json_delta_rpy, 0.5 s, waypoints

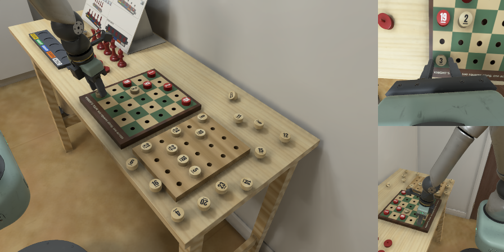R 425 167 46, 20 3 -98, 14 -99 0, 37. Camera 159 -577 588, 48 56 -68, 78 -63 4

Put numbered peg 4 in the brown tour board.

{"arm": {"position": {"x": -4.7, "y": -44.3, "z": 24.5}, "rotation": {"roll": 0.4, "pitch": 1.0, "yaw": -4.2}}}
